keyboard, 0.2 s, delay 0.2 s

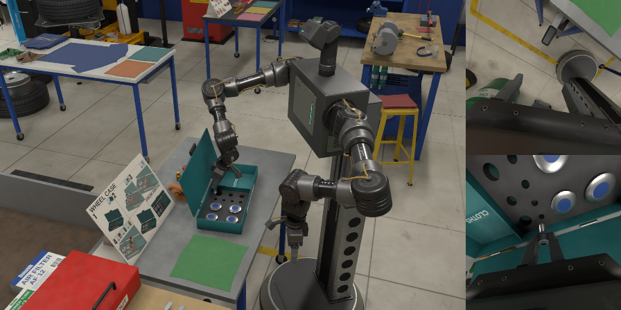R -99 1212 1624, -32 94 12, -36 0 -93, 20. L 187 1097 1090, 0 100 0, 2 0 100, 79. Base. Camera 2168, -1 54 84, 100 2 0

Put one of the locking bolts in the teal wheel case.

R> f13 x20
